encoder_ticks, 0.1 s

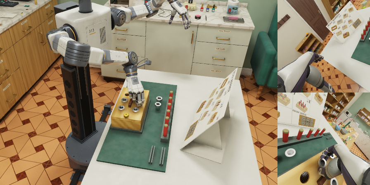R joints 105 25 -118 116 61 -86 128, 512 -105 964, 1 0 -100, 85 -53 1, 28, tips 15 25 124, 24 68 125, 6 68 125, -10 43 56, -22 42 51. L joints -2 82 43 122 87 -96 26, 403 425 1193, 0 0 -100, -100 0 0, 96, tips 15 12 123, 21 -106 124, 4 -106 125, -13 -107 122, -28 -104 102. Torso joints 719. Base. Camera 1189 -981 1810, -50 64 -58, 78 62 2
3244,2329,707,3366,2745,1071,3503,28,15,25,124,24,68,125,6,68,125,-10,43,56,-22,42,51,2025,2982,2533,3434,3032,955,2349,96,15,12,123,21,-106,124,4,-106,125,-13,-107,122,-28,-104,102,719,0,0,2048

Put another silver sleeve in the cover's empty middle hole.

3246,2330,709,3367,2748,1069,3502,30,15,23,124,24,70,125,6,70,125,-10,43,56,-21,42,51,2025,2981,2534,3434,3032,954,2349,96,15,12,123,21,-106,124,4,-106,125,-13,-107,122,-28,-104,102,719,0,0,2048
